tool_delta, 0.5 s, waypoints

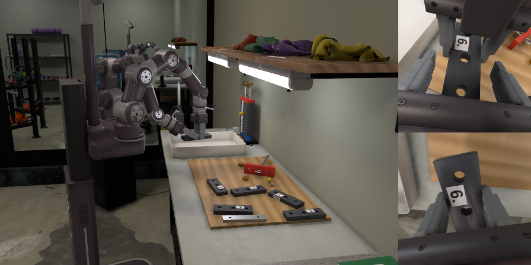R 3 486 1739, -1 100 0, 41 0 -91, 50. L -33 475 1723, 79 51 35, 41 -1 -91, 84. Base. Camera 662, 0 26 97, 100 0 0

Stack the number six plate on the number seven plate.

R501499498500499500490 L498499502 B500500500
